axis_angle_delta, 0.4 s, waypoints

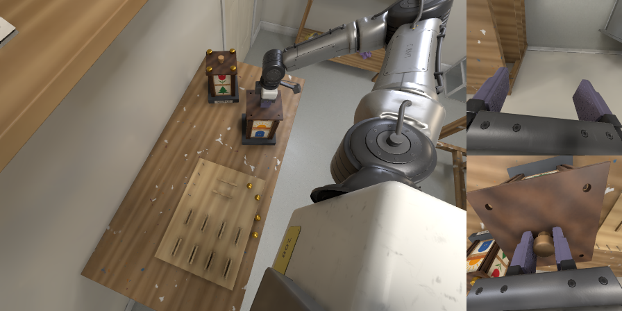R 295 -535 245, 0 0 -100, -45 89 0, 27. L 279 518 287, 0 0 -100, 0 100 0, 94. Base. Head -62 68. Camera 186 -50 860, 17 -33 -93, -89 -46 0

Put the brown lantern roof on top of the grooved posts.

right position: -0.1 0.0 -1.2; rotation: -0.12 -0.12 -0.98 0.1; gripper: 0.1
left position: 0.0 0.0 0.0
base: 0.0 0.0 0.0
